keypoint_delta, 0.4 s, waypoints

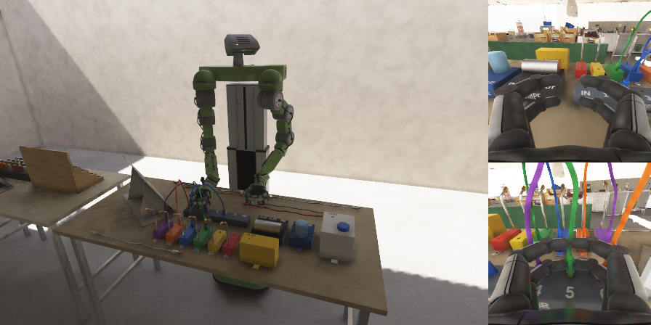R -270 739 1253, -24 9 -97, -97 2 24, 0, tips 19 -7 128, 18 7 130, -18 12 129, -18 -12 129. L 31 727 1256, -22 8 -97, -97 2 22, 26, tips 19 21 131, 18 -21 131, -18 -21 131, -18 22 131. Base. Camera 827, -1 38 93, 100 3 0

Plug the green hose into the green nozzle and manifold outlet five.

R500507503500504501500504501t500516489i500473478m500474480r500527481 L499500499505500500496500502i500500500m500501500r500501500 B500500500
